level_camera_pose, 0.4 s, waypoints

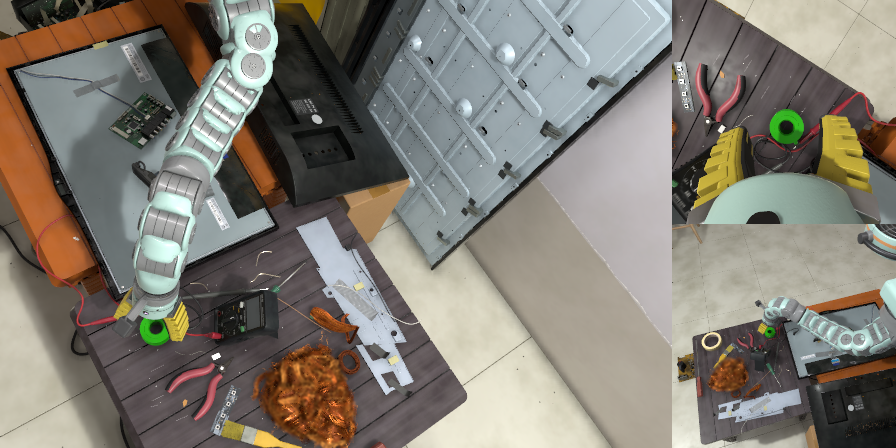R -104 1046 282, -10 95 -29, -96 -1 29, 65. Camera 1120, 18 89 42, 98 -20 0
R474762320490595471404499529065

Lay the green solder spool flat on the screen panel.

R474780321489595471405498530064
